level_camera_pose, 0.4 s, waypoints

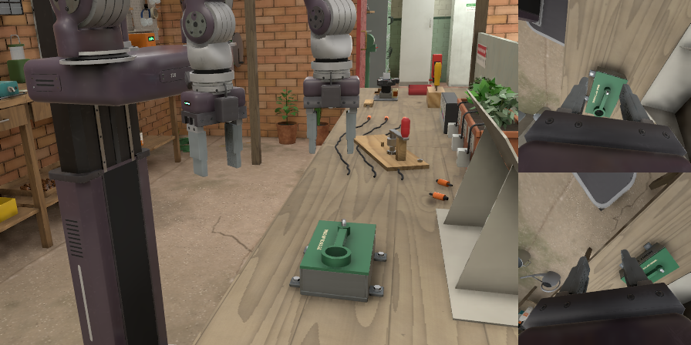R -78 227 777, -1 100 1, 78 0 63, 57. L 122 225 858, 0 100 0, 99 0 -17, 56. Base. Camera 416, -1 30 95, 100 4 0
R480557444499600501578500563057 L531556465500600500599500483056 B500500500

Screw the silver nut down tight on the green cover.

R480557444499600501577500563057 B498536628
